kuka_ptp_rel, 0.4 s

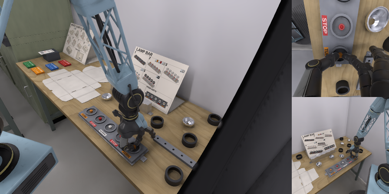R joints 51 25 8 139 -8 12 -10, 384 -303 898, 8 -4 -100, 90 -43 9, 7, tips 0 -15 174, 30 95 176, 0 15 178, -30 95 176. Torso joints 528. Camera -55 -470 1487, 79 22 -58, 30 -95 4

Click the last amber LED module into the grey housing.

PTP_REL {A1 -0.20, A2 -0.04, A3 -0.06, A4 -0.53, A5 0.04, A6 1.43, A7 0.10}
GRIP(0.0)
SET_thumb({thumb_x 0.0, thumb_y -10.2, thumb_z 4.1})
SET_index({index_x 0.0, index_y 12.8, index_z -7.2})
SET_middle({middle_x 0.0, middle_y 15.3, middle_z 7.2})
SET_ring({ring_x 0.0, ring_y 12.1, ring_z -6.7})
